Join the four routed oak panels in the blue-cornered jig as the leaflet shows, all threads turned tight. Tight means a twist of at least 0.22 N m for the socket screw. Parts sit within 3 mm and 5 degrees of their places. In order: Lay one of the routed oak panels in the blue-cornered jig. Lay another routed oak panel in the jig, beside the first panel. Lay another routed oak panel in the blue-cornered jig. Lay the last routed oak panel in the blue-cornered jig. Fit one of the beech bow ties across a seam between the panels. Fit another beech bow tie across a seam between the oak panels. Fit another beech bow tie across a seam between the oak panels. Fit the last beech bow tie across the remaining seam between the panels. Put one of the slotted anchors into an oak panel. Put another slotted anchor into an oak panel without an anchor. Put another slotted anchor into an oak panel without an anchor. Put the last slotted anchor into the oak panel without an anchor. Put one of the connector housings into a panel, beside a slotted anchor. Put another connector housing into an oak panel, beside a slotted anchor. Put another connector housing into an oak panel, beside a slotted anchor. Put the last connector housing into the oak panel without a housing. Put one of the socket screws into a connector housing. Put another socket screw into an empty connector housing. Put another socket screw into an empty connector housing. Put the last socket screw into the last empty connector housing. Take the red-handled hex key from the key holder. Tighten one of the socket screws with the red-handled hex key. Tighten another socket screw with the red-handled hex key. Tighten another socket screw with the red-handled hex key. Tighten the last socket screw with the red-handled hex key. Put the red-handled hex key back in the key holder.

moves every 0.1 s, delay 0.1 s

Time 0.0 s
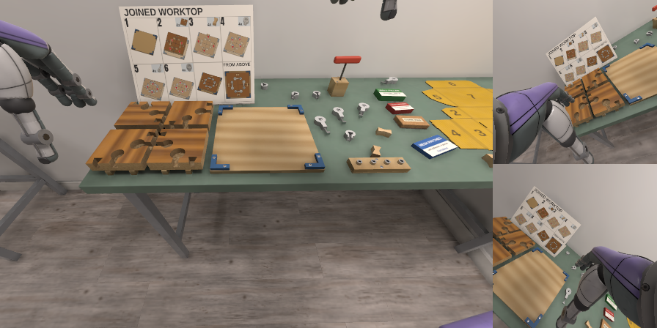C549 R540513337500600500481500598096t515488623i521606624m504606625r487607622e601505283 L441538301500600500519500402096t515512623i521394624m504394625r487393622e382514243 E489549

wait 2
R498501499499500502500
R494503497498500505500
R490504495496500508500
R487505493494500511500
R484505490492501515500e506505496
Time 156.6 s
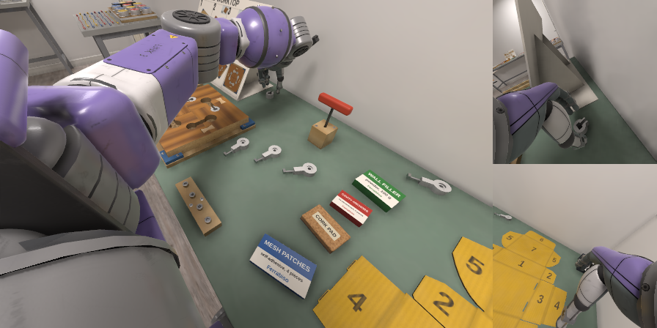C549 R595526171500600500589500545096t515488623i521606624m504606625r487607622e540522111 L524586417511598514563504422049t515485624i524421625m506421625r490460566e476530342 E553549

hold
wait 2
L500506500t500495500i500505500m500505500
L500512500
L500514500t500495500i500505500m500505500
L500513500t500496500i500505500m500505500
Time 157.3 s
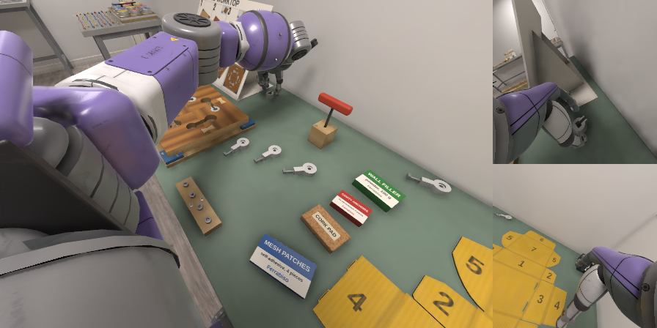C549 R595526171500600500589500545096t515488623i521606624m504606625r487607622e540522111 L523588417511598514563504422042t515482624i524425625m506425625r490460566e477532342 E553549

L500508500t500496500i500505500m500505500
L500502500t500496500i500505500m500505500e501496500
Lt500496500i500505500m500505500e500497500
Lt500496500i500505500m500505500
Lt499495500i500505500m500505500
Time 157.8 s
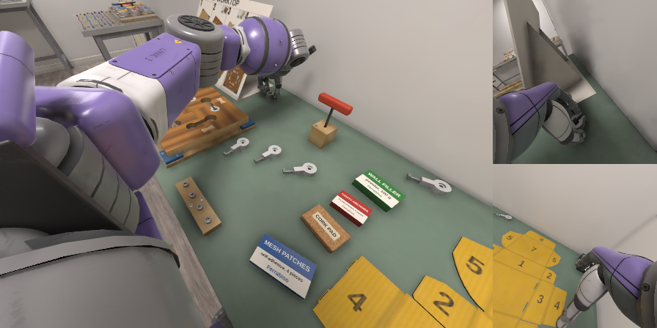C549 R595526171500600500589500545096t515488623i521606624m504606625r487607622e540522111 L523592417511598514563504422029t516476624i524432625m506433625r490460566e477532342 E553549

Lt499495500i500505500m500505500
Lt500499500i500501500m500501500
Lt500494499i499502499m500502499
Lt501490497i499504498m500504498r500500498
Lt501487496i499505498m500506497r500500497
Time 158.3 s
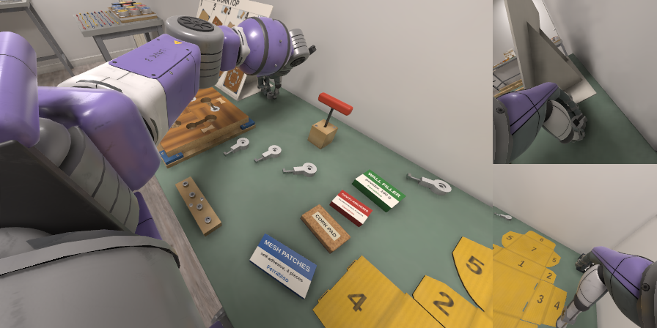C549 R595526171500600500589500545096t515488623i521606624m504606625r487607622e540522111 L523592417511598514563504422024t515475625i524436626m506436626r490460566e477533342 E553549

Lt501488497
Lt501488497i499506499m500506498r500500497
L500499499r500500497
L501494496
L501487491500501500500r500499497
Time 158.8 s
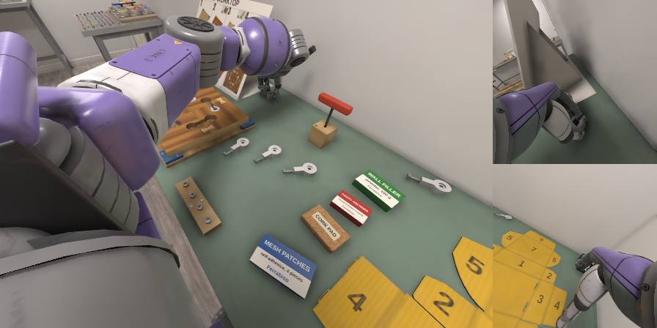C549 R595526171500600500589500545096t515488623i521606624m504606625r487607622e540522111 L523592417511598514563504422022t515473624i524436625m506436625r490460561e477533342 E553549

L496480482500502500500
L489476473500503500500
L480475467500505500500r500499498
L473477465499506500500e448488497
L465482463499507500500
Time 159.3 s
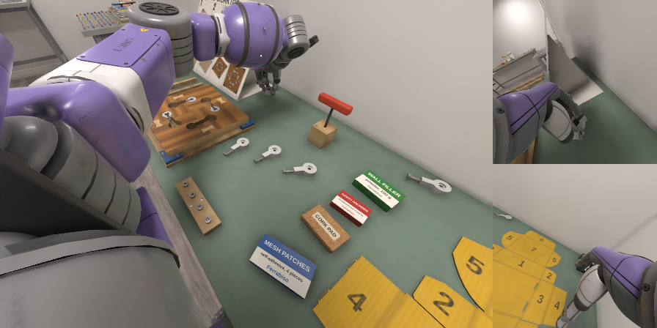C549 R595526171500600500589500545096t515488623i521606624m504606625r487607622e540522111 L519581406512598514559504419022t515473624i524436626m507436625r490459558e462528343 E553549

L459489462499509500500r500499499
L452495463499510500500
L449498463499511501500
L447500463499511501500
L447501464499511501500
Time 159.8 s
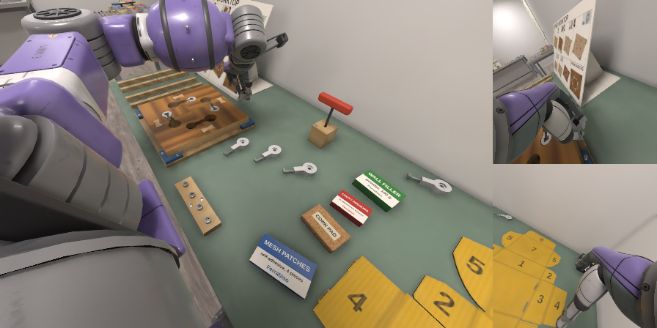C549 R595525171500600500589500545096t515488623i521606624m504606625r487607622e540522111 L496575386514598512544504410022t515473624i524436626m507436625r490457556e428529334 E553549

L447501464499511501500e442517449
L448501464499511501500e448520443
L454504467499509500500
L461507472500506500500
L471508479
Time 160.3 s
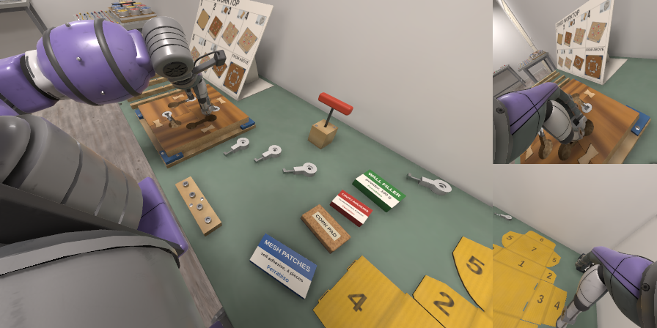C549 R595526171500600500589500545096t515488623i521606624m504606625r487607622e540522111 L469576367515598509526505404022t515473624i524436626m507436625r490457556e399538307 E553549

L482508487e489506474
L491505494
L498502499499500501500
hold
hold
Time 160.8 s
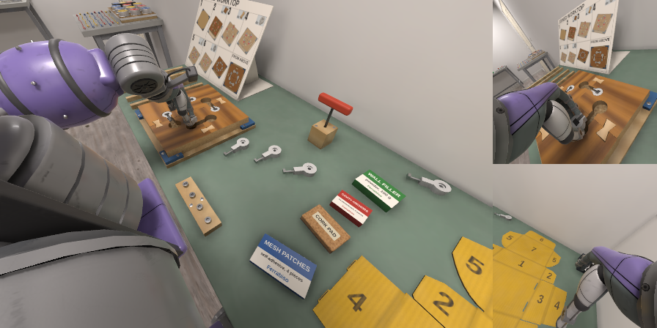C549 R595526171500600500589500545096t515488623i521606624m504606625r487607622e540522111 L459580361515599508524505403022t515473624i524436626m507436625r490457556e393540294 E553549

hold
L500502499500501500500
L501505498
L501505498
L500505499
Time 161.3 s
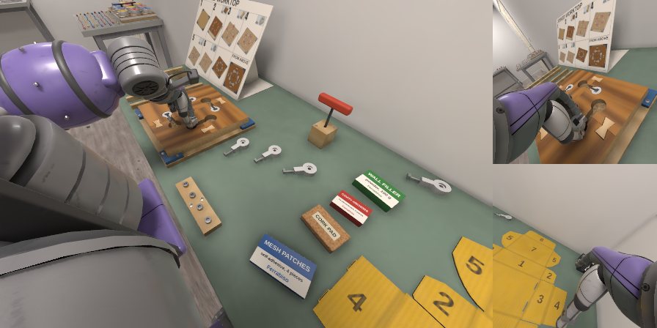C549 R595526171500600500589500545096t515488623i521606624m504606625r487607622e540522111 L460581360514599508523505403022t515473624i524436626m507436625r490457556e393540294 E553549

L500505500
L500504500
L500503500
hold
hold
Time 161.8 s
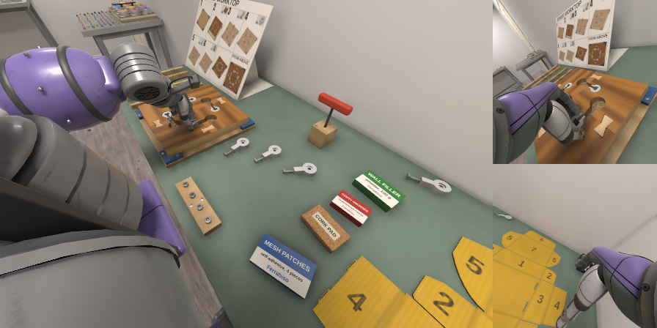C549 R595526171500600500589500545096t515488623i521606624m504606625r487607622e540522111 L460583360514599508523505403022t515473624i524436626m507436625r490457556e393540294 E553549

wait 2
L500500500t501494499i500503499m500503499
Lt499500500i500501500m500501500
Lt500501500i500499500m500499500
L500500500t500501500i500498500m500498500
Lt500502500i500497500m500497500
L500499500t500503500i500497500m500497500
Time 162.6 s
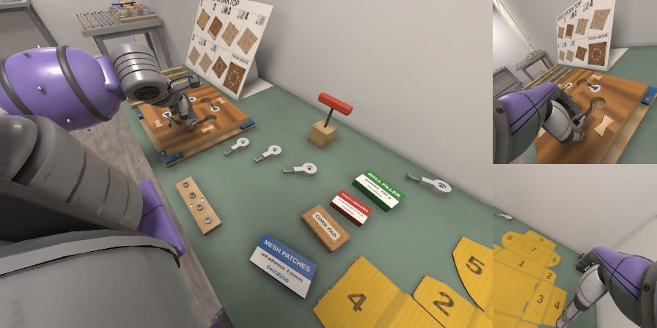C549 R595526171500600500589500545096t515488623i521606624m504606625r487607622e540522111 L460583360514599508523504403025t515475624i524435626m507435626r490457556e393540294 E553549

Lt500509500i500491500m500490500r500501504
L500497500t500513500i499486500m500486500r500501505
L500491500500501499500t500512500i499486500m500486500r500501505
L502485500500502500500t500507500r500501505
L509485498500509501500r500501505e500501502
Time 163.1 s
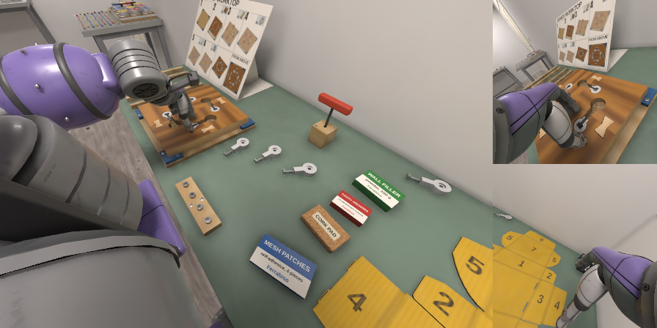C549 R595526171500600500589500545096t515488623i521606624m504606625r487607622e540522111 L460581360515599508522504403052t515487625i524420626m507420626r490458561e393540293 E553549

L517490495500518501500e502502502
L525495493499527502500e501500503
L530499491499533502500e501496505
L533501491500535502500e503495509
L534501491500536502500e507496515
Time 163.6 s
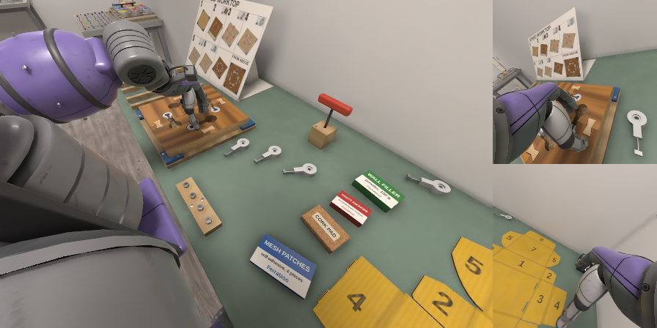C549 R595526172500600500589500545096t515488623i521606624m504606625r487607622e540523111 L468576357514599503491504401058t515490624i523417626m507416626r490459566e393540296 E553549

L534501490500537502500e508494518
L534502490501537502500e509495520
L533501490502536502500e512496523
L533501490502536502500e517496527
L534502490502537502500e522496531
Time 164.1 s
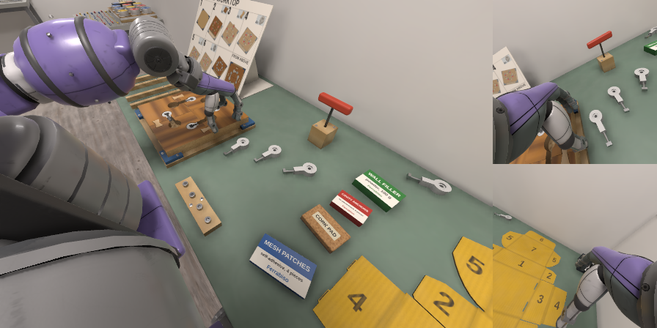C549 R595525171500600500589500545096t515488623i521606624m504606625r487607622e540522111 L488576351508600496425503434059t515490624i523417626m507416626r490459566e398536306 E553549

L535501490502537502500
L534501489502537501500
L533501489502537501500
L533502489503536501500
L532503490503535500500
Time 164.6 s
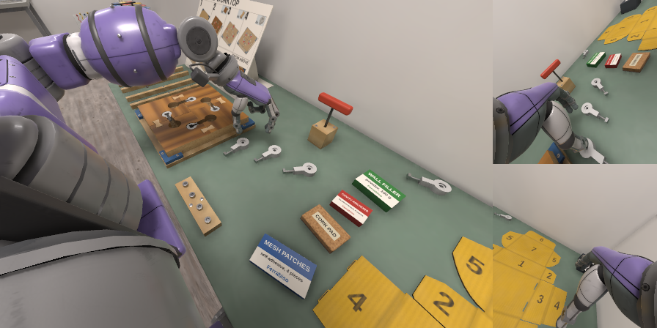C549 R595526171500600500589500545096t515488623i521606624m504606625r487607622e540522111 L506577345501600496400501497059t515490624i523417626m507416626r490459566e413533323 E553549

L527508491502530500500
L520514493502522500500
L511517497501512499500
L504517499501505499500
L500511500
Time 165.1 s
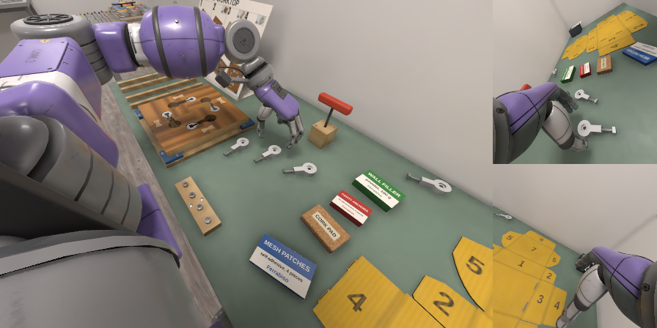C549 R595526171500600500589500545096t515488623i521606624m504606625r487607622e540522111 L519583341500600500410500544059t515490624i523417626m507416626r490459566e428530334 E553549

L500503500500500500500
L500500500
hold
hold
L500506501t500496500i500502500m500503500
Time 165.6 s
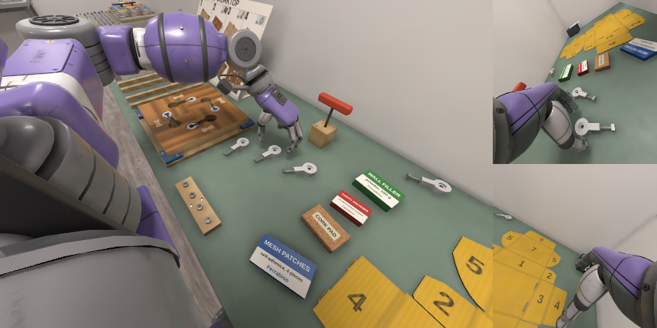C549 R595526171500600500589500545096t515488623i521606624m504606625r487607622e540522111 L519585341500600500411500545059t515490624i523417626m507416626r490459566e429530334 E553549

L500512501500499500500t500494500i500504500m500505500
L500514501i500504500m500505500
L500513501t500496500i500505500m500505500
L500508500t500496500i500505500m500506500
Lt500496500i500505500m500506500
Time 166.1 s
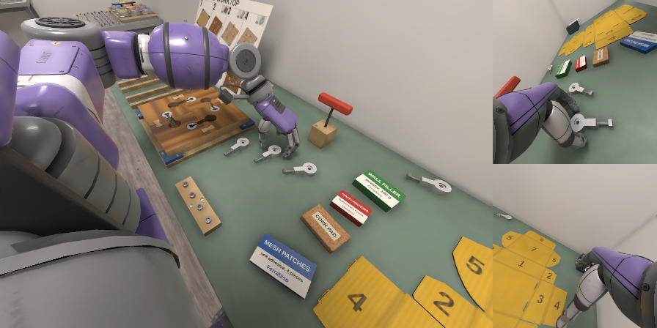C549 R595526171500600500589500545096t515488623i521606624m504606625r487607622e540522111 L519591341500600500410500544046t515484625i523422626m507423626r490459566e429531335 E553549

Lt500496500i500506500m500506500
Lt500496500i500506500m500506500
Lt500496500i500506500m500506500
Lt499496500i500506500m500506500
Lt499495500i500506500m500506500
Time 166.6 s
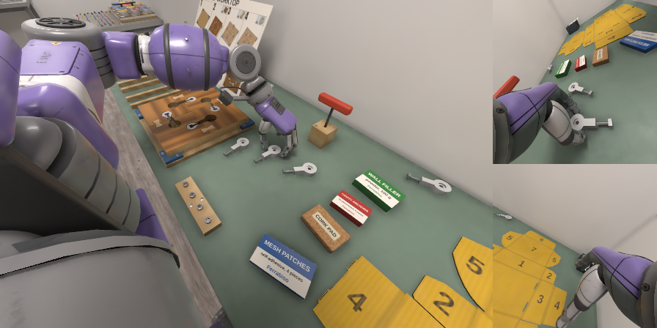C549 R595526171500600500589500545096t515488623i521606624m504606625r487607622e540522111 L519591341500600500410500544032t516478625i523431626m507432626r490459566e430531335 E553549

Lt499500500i500507500m500500499
Lt501495499i500502499m500503499
Lt501489498i500503499m499504498r500500498
Lr500500497
Lt501489498i499505499m500505499
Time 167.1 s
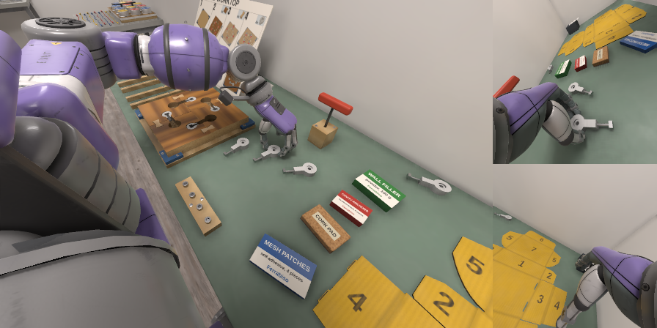C549 R595526171500600500589500545096t515488623i521606624m504606625r487607622e540522111 L519591341500600500410500544029t515478625i524434626m506434626r490459565e429531335 E553549

L500499500m500506498r500500497
L500492500r500500497
L500483500
L498472501500498500500r500500497
L494465503500494500500
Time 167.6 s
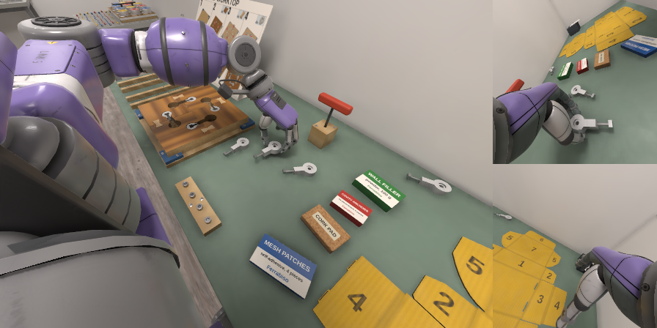C549 R595526171500600500589500545096t515488623i521606624m504606625r487607622e540522111 L519586341500600500410500544029t515478625i524434626m506434626r490459560e429531334 E553549

L485472509500483500500
L476484514500472500500r500499498
Re500499500 L470494517500466500500t501489498e466508476
L469498518500464500500t501488497i499506498m500506498e468510475
L470499518500465500500t501487497i499507498m500507498r500499499e474508476
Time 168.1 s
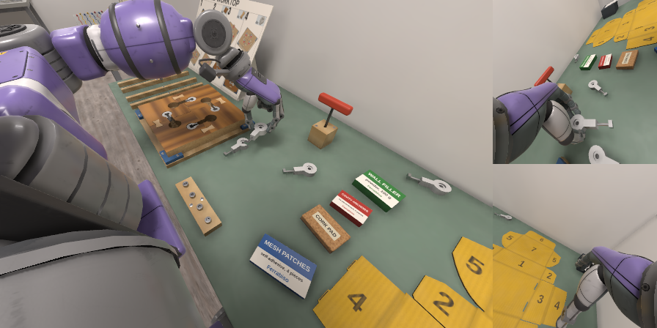C549 R595526171500600500589500545096t515488623i521606624m504606625r487607622e540522111 L508576348500600500400500501029t515478625i524434626m506434626r490458557e417532326 E553549

L469499518500464500500t501486497e476507476
L468499518500463500500r500499499e479506477
L468499518500463500500e484503481
L469499518500463500500e486502483
L469499518500464500500e490502487
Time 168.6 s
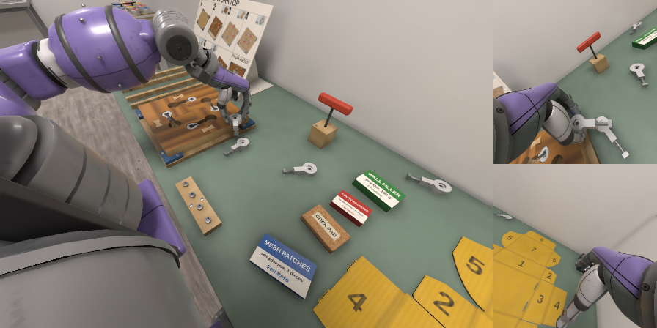C549 R595526171500600500589500545096t515488623i521606624m504606625r487607622e540522111 L491576358500600501422501437028t515477624i524434626m506434626r490457556e404535314 E553549

L469499518500464500500e495501492
L469499518500464500500e498500496
L470499518500464500500
L469499518500463501500
L469499518500464501500e505500506
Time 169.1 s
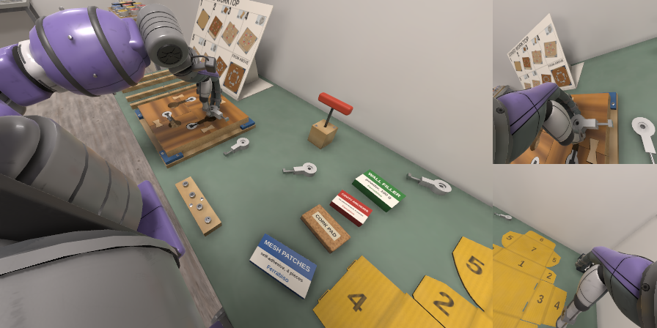C549 R595526171500600500589500545096t515488623i521606624m504606625r487607622e540522111 L474575368501600501479501402028t515477624i524434626m506434626r490457556e401535310 E553549

L469500518500464500500
L469500519499463500500
L469499518499464501500
L469499519500463501500
L470500518500464501500e512499513
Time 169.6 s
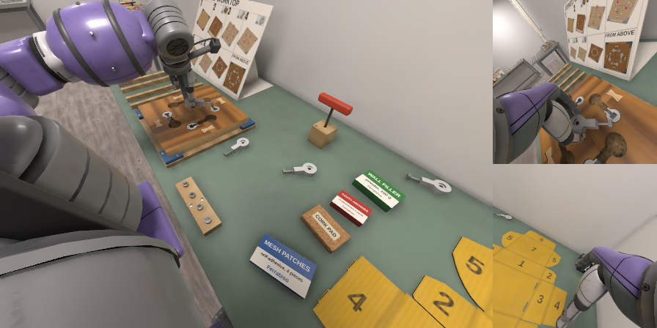C549 R595526171500600500589500545096t515488623i521606624m504606625r487607622e540522111 L457575378500600500546500411028t515477624i524434626m506434626r490457556e404534314 E553549

L470500517500465501500e513499515
L471499517500466501500e515498515
L476501514499471500500
L481505511500478500500
L489511507500487501500
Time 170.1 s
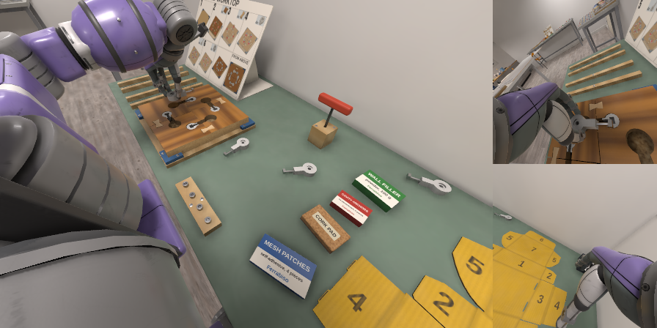C549 R595526171500600500589500545096t515488623i521606624m504606625r487607622e540522111 L442575387500600500589500454028t515477624i524434626m506434626r490457556e411533321 E553549

L495514503500494501500
L499509501
L500503500
hold
hold
hold
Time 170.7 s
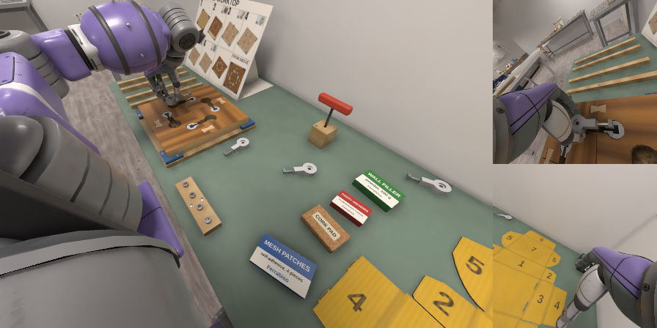C549 R595526171500600500589500545096t515488623i521606624m504606625r487607622e540522111 L439579388499600500592501461028t515477624i524434626m506434626r490457556e412532323 E553549

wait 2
L501502500
L502504500501501500500
L502505500
L500505499
L500505499
L500505500
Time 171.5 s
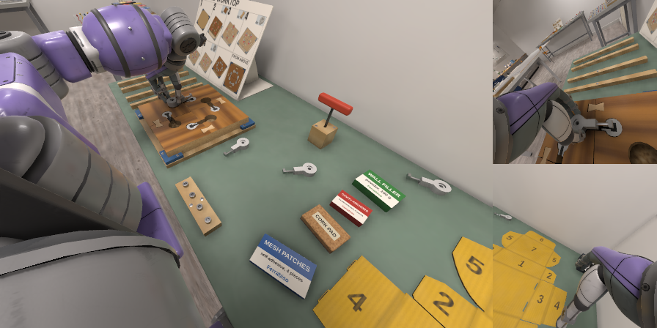C549 R595526171500600500589500545096t515488623i521606624m504606625r487607622e540522111 L440581388499600501592501461028t515477624i524434626m506434626r490457556e412532323 E553549

hold
hold
hold
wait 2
Lt500493499i500503499m500504499
L500499500t500501500i500501500m500501500
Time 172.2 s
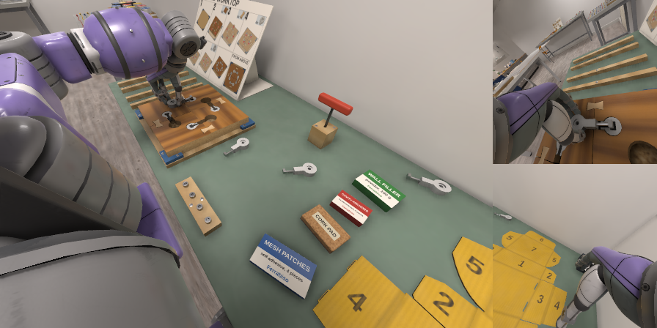C549 R595526171500600500589500545096t515488623i521606624m504606625r487607622e540522111 L440583388499600501592501461028t515477624i524434626m506434626r490457556e412532323 E553549

Li500499500m500499500
Lt500501500i500498500m500498500
Lt500501500i500497500m500497500
L500499500t500502500i500497500m500497500
Lt500507500i500491500m500490500r500501504
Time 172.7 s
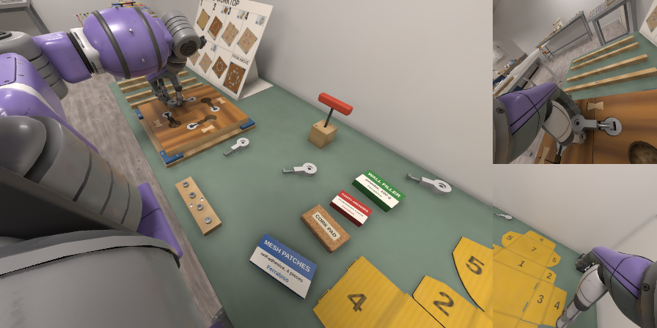C549 R595526171500600500589500545096t515488623i521606624m504606625r487607622e540522111 L440582388499600501592501461033t515480625i524432626m506431626r490457556e412532323 E553549

L500497500t500512500i500486500m500486500r500503506
L500491500t500509500m500488499r500503507
L502485499500502501500t500504500m500494499r500501505
L507486495500510501500r500500504
L513490491500519500500
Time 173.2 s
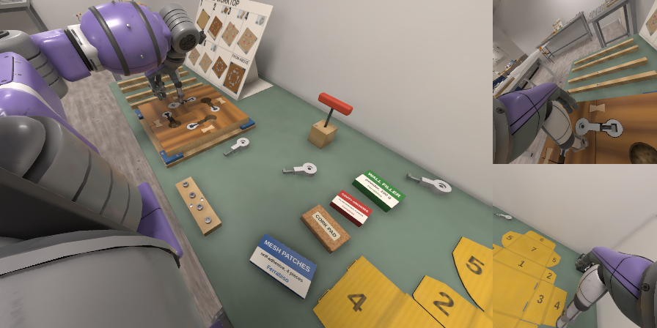C549 R595526171500600500589500545096t515488623i521606624m504606625r487607622e540522111 L440578388499600501591501459058t515490625i524417626m506417625r490460563e412532323 E553549

L519495487500527499500
L523499484500533500500r500500501e486506483
L525501483500535500500e484506482
L526501483499537499500e486505482
L526501483499537499500e486504482
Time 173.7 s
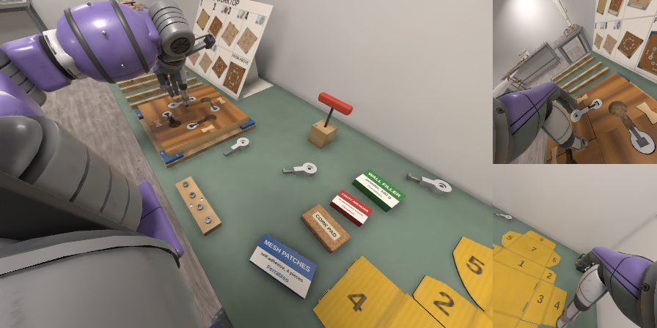C549 R595526171500600500589500545096t515488623i521606624m504606625r487607622e540522111 L451576381499600502560502420058t515490625i524417626m506416625r490460566e405534315 E553549

L525502483500536499500e489505483
L526502482500537500500e489503484
L526501483499537500500e490502486
L526501483499537499500e494504489
L526501483499537499500e494504491
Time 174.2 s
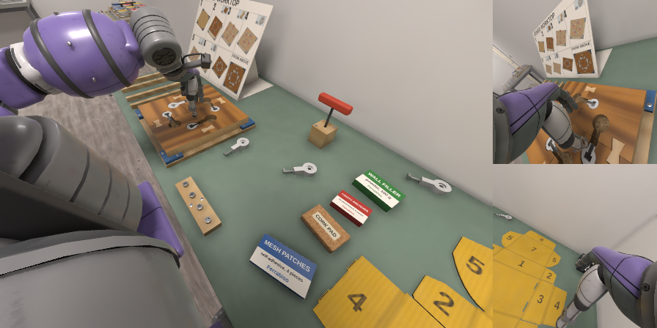C549 R595526171500600500589500545096t515488623i521606624m504606625r487607622e540522111 L465576371499600501494501400058t515490625i524417626m506416625r490460566e399535307 E553549

L526501483500537499500e497501495
L525502483500536500500
L525501483499536500500
L526501484499537500500e505500509
L526501484499537499500e508501513
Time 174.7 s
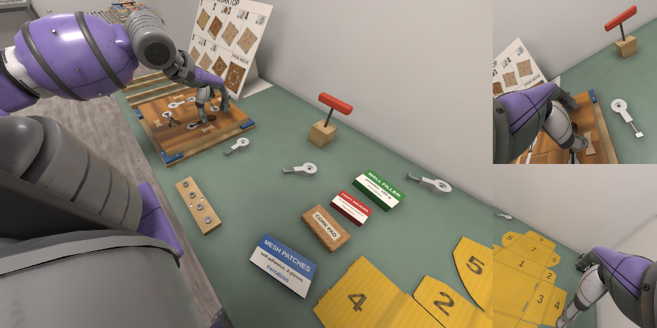C549 R595525171500600500589500545096t515488623i521606624m504606625r487607622e540522111 L479577361500600501431500428058t515490625i524417626m506416625r490460566e398535306 E553549

L526501483499537499500e513500518
L525502483500536500500e516499521
L525502484500535500500e518497523
L520508487500529500500e517497520
L516514490500523500500
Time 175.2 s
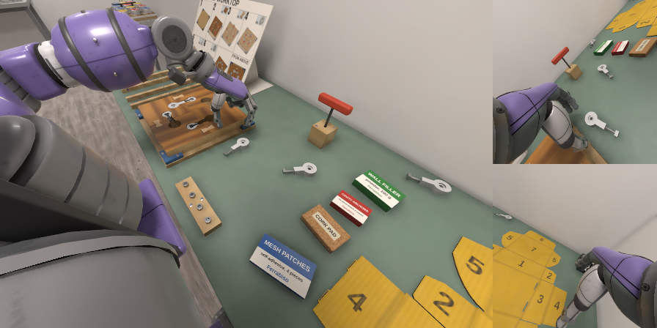C549 R595526171500600500589500545096t515488623i521606624m504606625r487607622e540522111 L493578352500600500401500487058t515490625i524417626m506416625r490460566e405535315 E553549

L508517494500513500500
L503517498500505500500
L500511500
L500504500
hold
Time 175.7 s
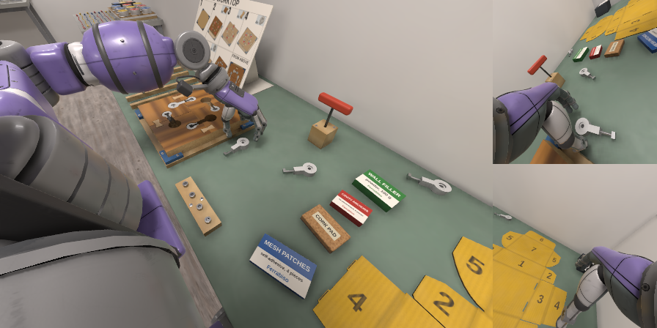C549 R595525171500600500589500545096t515488623i521606624m504606625r487607622e540522111 L497585349500600500401500510058t515490625i524417626m506416625r490460566e409534320 E553549

hold
hold
L500506500t500496500i500504500m500505500
L500512500
L500514501t500496500i500504500m500505500
L500512500t500496500i500506500m500505500
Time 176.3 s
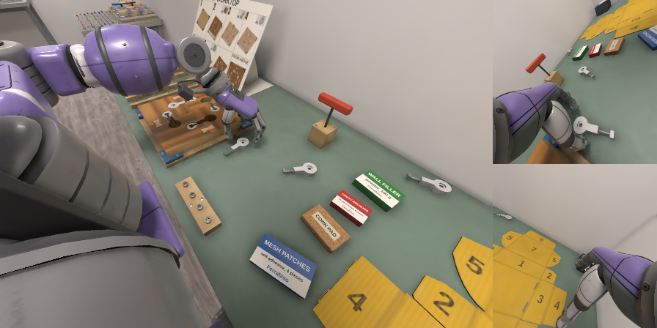C549 R595526171500600500589500545096t515488623i521606624m504606625r487607622e540522111 L497588349500600500400500510052t515487625i524420626m506420625r490460566e409534320 E553549

L500508500t500496500m500505500
Lt500496500i500506500m500505500
Lt500495500i500507500m500505500
Lt500495500i500507500m500505500
Lt500495500i500507500m500505500
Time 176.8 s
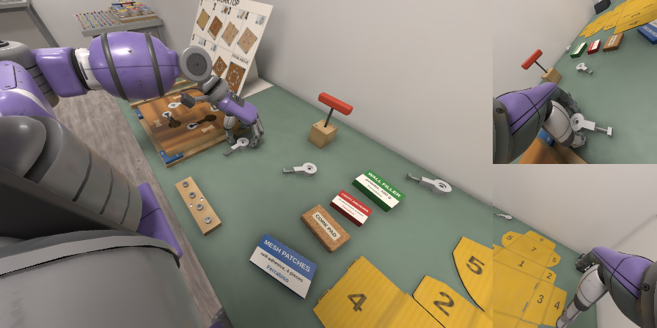C549 R595526171500600500589500545096t515488623i521606624m504606625r487607622e540522111 L497592350500600500400500510039t515482625i524428626m506427625r490460566e409534320 E553549

Lt500495500i500507500m500505500
Lt500499500i500502500m500505500
Lm500505500
Lt500494499i499505499m500501500
Lt500488498i499507499m500502499r500500498
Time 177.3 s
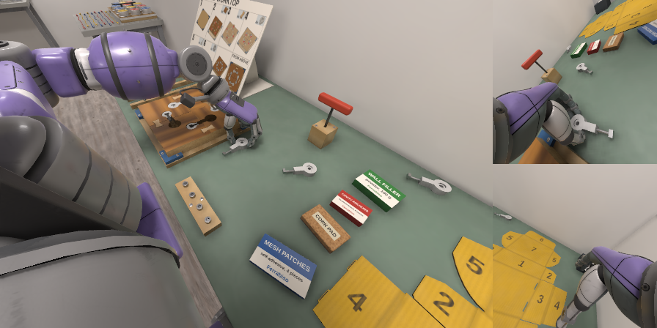C549 R595526171500600500589500545096t515488623i521606624m504606625r487607622e540522111 L497591349500600500400500510031t515480625i524434626m506434626r490460566e409534320 E553549

Lt501487497i499507498m500502498r500500497
Lm500503498r500500497
Lt501492499i499505499m500503499
Lt500498500i500502500m500501500r500500501
Lt500501500i500500501m500500501r500500502
